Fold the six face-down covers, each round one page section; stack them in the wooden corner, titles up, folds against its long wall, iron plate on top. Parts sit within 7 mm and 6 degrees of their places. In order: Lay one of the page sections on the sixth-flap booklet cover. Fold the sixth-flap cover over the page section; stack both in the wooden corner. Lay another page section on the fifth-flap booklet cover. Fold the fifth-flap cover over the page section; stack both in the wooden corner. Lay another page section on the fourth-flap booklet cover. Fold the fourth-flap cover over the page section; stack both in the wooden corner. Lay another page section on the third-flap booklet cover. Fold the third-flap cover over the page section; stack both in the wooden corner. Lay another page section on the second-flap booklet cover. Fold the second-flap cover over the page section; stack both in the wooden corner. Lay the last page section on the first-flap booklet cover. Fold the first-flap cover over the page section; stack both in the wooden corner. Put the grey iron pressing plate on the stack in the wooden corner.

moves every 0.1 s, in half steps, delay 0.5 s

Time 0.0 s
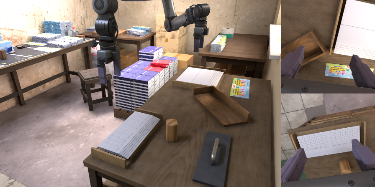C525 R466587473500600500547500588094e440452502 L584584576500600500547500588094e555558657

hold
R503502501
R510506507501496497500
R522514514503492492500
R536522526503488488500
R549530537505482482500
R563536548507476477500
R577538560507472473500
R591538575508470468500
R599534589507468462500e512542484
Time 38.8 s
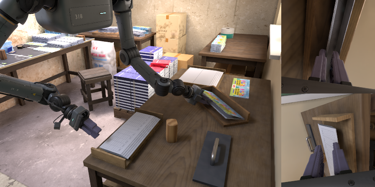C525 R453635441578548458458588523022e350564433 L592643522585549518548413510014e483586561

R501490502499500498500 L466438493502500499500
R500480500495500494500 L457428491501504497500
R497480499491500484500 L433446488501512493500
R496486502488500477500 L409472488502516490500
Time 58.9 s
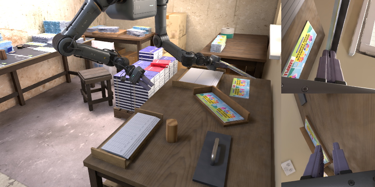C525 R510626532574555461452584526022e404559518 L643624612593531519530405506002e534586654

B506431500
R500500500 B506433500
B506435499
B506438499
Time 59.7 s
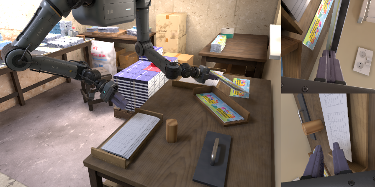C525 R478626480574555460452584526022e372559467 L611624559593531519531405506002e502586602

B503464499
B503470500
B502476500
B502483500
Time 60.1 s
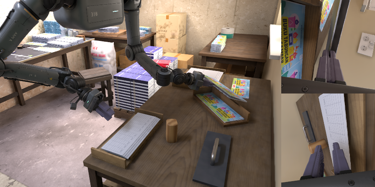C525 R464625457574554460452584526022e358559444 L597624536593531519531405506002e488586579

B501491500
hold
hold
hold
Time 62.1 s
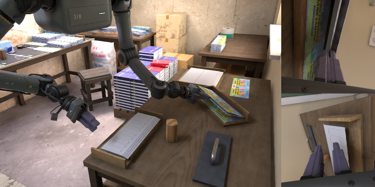C525 R452625439574555460452584526022e346559426 L591637522593532520532405506002e480586559

hold
hold
hold
R500502500 L500500500501500502500
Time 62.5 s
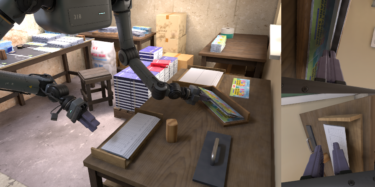C525 R452626439574555460452584526022e346559426 L591639524593533519532405507003e481586559

R504518500498500496500 L502506499500500509500
R509536500497500493500 L502512499496500520500
R514556502492498488500 L503514501493500529500
R516570502491498484500 L501516502493500534500
R524566496494500487500 L498512501494500531500
R530550489497500493500 L493508499495500524500
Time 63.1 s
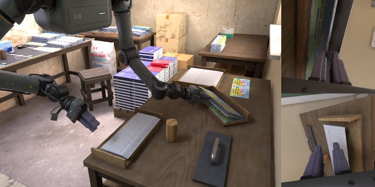C525 R452626439574555460452584526022e346559426 L591639523592533520533406506014e481586559

R532530483 L482504495498500514500
R526514484 L470498492500500504509
R514504492500500500500 L464484492
L466464493500500500500
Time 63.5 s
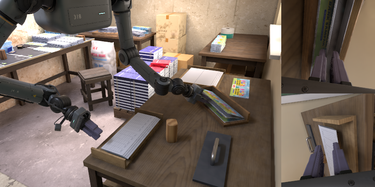C525 R455637439579546458460589522022e350565431 L591642524584552518551414510014e481586561

R500490500499500498500 L468440492500502500500
R500480500495500494500 L461428491501504497500
R497480499491500484500 L437444487501510493500
R496486502488500479500 L410472486500518491500
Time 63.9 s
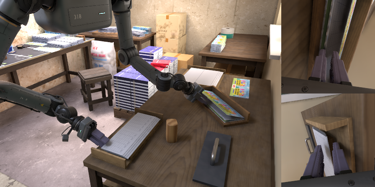C525 R462645436580542458463591520022e356570434 L588643523577561517560421512014e480586562

R495490504488500479500 L398492489501520488500
R498492505492500482478 L397500489501520487500
R500494500495500489500 L396502494501520487500
L395504501501520487500
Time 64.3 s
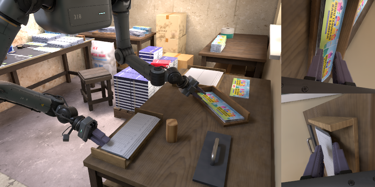C525 R462644436581541457464591519022e356570434 L581633521578561516560421511023e474586565

L396504507500520489500
R500498500 L397504511499522492500
R502488499499500498500 L396504512499524494500
R500476500498500496500 L396504512501526497500e480454568
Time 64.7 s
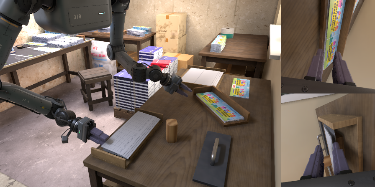C525 R461640436586523455480597511022e357572439 L559627518584554504554416502023e460582577

R498458501498500495500 L395504510501528502500e490452566
R501444502496500491500 L394504508502528504500e495452562
R508438507495500489500 L400504506502528505500e498454554
R518442516493498490500 L410504505502528505500
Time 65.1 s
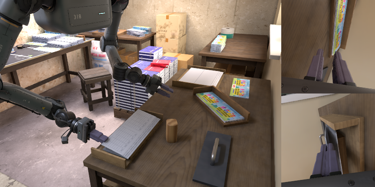C525 R461640436586522454481598510001e358572439 L535628519587548490547412494023e449574591

R539460533493496490500 L432504504502522505500
R557478544495494489500e535528519 L455502503502514504500
R567488551498494490500e545534526 L481500502499508503500
R564494555497494493500e545532532
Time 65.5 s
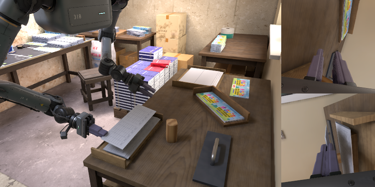C525 R461631436587517454485599508001e355570437 L511629521583548473545412484023e445563606

R554498561 L500500500500500500500
R543500566
R536504571503500501500
R532506576504502505500
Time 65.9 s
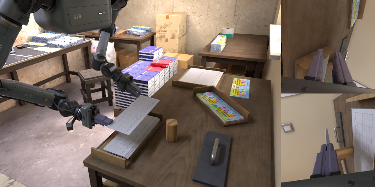C525 R469622443589508456493600504001e358573439 L496629522576552461545414475023e446556613

R524508577503504507500
R517508576504506509500
R511508568504506509500
R508508558505504506500
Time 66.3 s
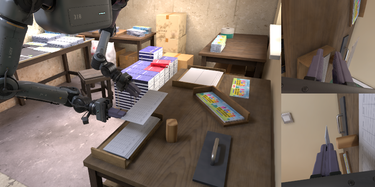C525 R481621456591505458496600502001e367579448 L495629522575552459545414475023e446556614

R505506540504504505500
R501504526502502504500
R501502513
R502500504501500502500
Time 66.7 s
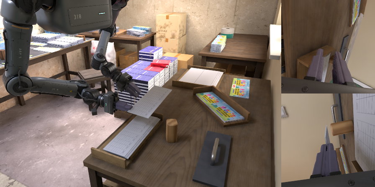C525 R486623471589509456492600504001e374582463 L495629522575552459545414475023e446556614

hold
hold
hold
hold
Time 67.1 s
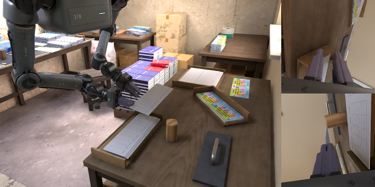C525 R488624482587515453487599507001e376581472 L495629522575552459545414475023e446556614

B500502500
B499507500
B499514500
B498521500
B497529500
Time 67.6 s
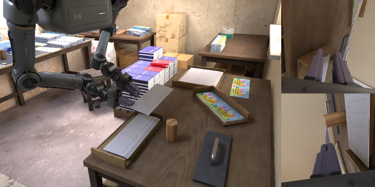C525 R488624483587516453486599508001e377581473 L495629522575552459545414475023e446556614

B497536500
B496541500
B496547501
B495552501
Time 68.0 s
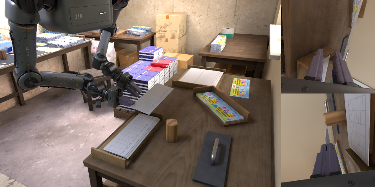C525 R489624485587516453486599508001e378581475 L496629524575552459545415475023e448556616

R501500502 B495557500
B494561500
B494564500
B494566500
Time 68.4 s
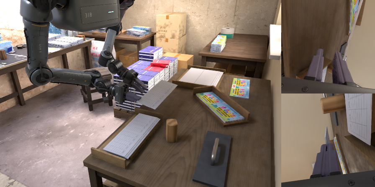C525 R498624498587516453486599508001e386581488 L505629537575552459545414475023e456556629

B494568501
B493570501
B493570500
B494569500
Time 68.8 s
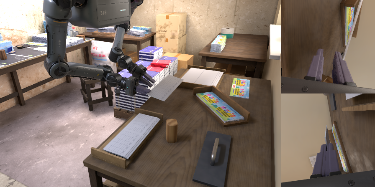C525 R511624520587516453486599508001e399581509 L518629558575552459545414475023e469556651

B494568501
B494566501
B494564500
B494560500
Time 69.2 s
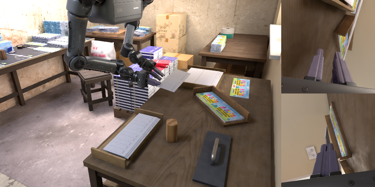C525 R527624546587516454486599508001e416581535 L534629584575552460545414475023e485556676

B495556500
B495551500
B496546500
B496540501
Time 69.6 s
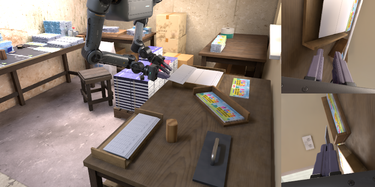C525 R541624569587516454486599508001e432581561 L548629607575552460545414475023e501556702

B497534501
B498527500
B498520500
B499513500
